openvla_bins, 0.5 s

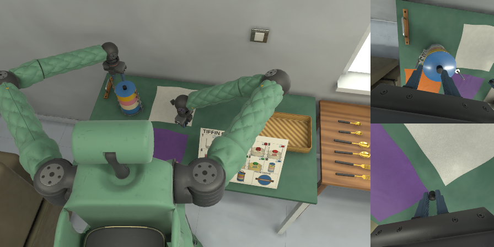R -3 3 1855, 4 51 86, 55 -73 40, 17. L -364 -249 1811, 5 51 86, 96 22 -18, 46. Base. Camera 1672, -5 -51 -86

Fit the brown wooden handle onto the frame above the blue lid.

98 84 93 129 131 134 1 64 78 167 128 118 112 106 128 128 128
